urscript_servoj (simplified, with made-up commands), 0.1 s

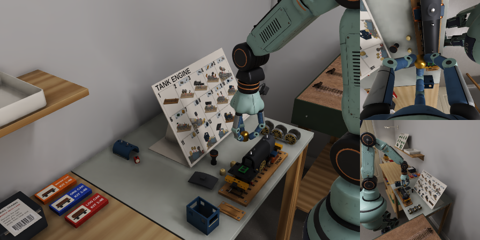R joints 35 -2 132 8 44 -162, 251 -178 155, 0 1 -100, -52 86 1, 20, tips 0 -17 147, 15 9 147, -17 9 146. Torso joints 243. Base. Camera 191 708 744, 24 -82 -52, -96 -26 -3
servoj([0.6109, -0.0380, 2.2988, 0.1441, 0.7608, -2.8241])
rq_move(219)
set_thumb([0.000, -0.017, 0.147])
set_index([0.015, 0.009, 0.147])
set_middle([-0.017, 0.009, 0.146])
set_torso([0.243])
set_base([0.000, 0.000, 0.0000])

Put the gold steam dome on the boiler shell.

servoj([0.5803, -0.1045, 2.3781, 0.1322, 0.7429, -2.7866])
rq_move(247)
set_thumb([0.000, -0.010, 0.144])
set_index([0.006, 0.003, 0.142])
set_middle([-0.008, 0.004, 0.142])
